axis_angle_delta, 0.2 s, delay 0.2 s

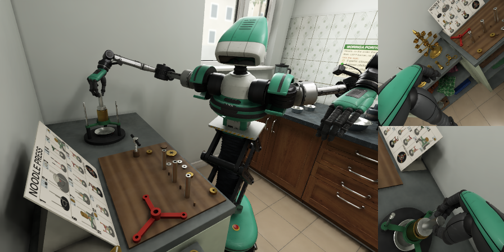R 427 -644 265, 0 0 -100, 98 18 0, 14, tips 15 33 124, 24 61 125, 6 62 126, -10 42 56, -22 42 51. L 322 411 321, 1 0 -100, -87 50 -1, 96, tips 15 12 123, 21 -106 124, 4 -106 125, -13 -107 122, -28 -104 102. Base. Camera 1003 339 539, -77 -51 -39, -57 82 5

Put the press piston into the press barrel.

right position: -0.1 0.0 -0.4; gripper: 0.0; thumb: 0.2 2.1 -0.8; index: -0.2 -1.0 -0.4; middle: -0.1 -1.2 -0.5; ring: 0.0 0.0 0.0; little: 0.0 0.0 0.0
left position: 0.0 0.1 0.0
base: 0.0 0.0 0.0
